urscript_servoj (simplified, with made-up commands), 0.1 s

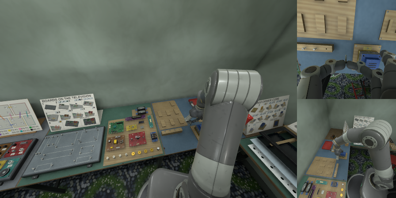R joints -4 27 -17 111 -2 51 34, 554 -90 125, 0 0 -100, 38 -92 0, 1, tips 0 -15 158, 30 101 173, 0 10 160, -30 101 174. Torso joints 755. Base. Camera 21 173 824, 72 14 -68, 20 -98 0
servoj([-0.0684, 0.4754, -0.2988, 1.9379, -0.0324, 0.8823, 0.5999])
rq_move(253)
set_thumb([0.000, -0.015, 0.158])
set_index([0.030, 0.101, 0.173])
set_middle([0.000, 0.010, 0.160])
set_ring([-0.030, 0.101, 0.174])
set_torso([0.755])
set_base([0.000, 0.000, 0.0000])

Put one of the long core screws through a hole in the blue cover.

servoj([-0.0437, 0.5205, -0.3924, 1.8296, -0.0065, 0.9804, 0.7744])
rq_move(255)
set_thumb([0.000, -0.012, 0.156])
set_index([0.030, 0.101, 0.174])
set_middle([0.000, 0.005, 0.157])
set_ring([-0.030, 0.100, 0.174])
set_base([0.000, 0.000, 0.0005])
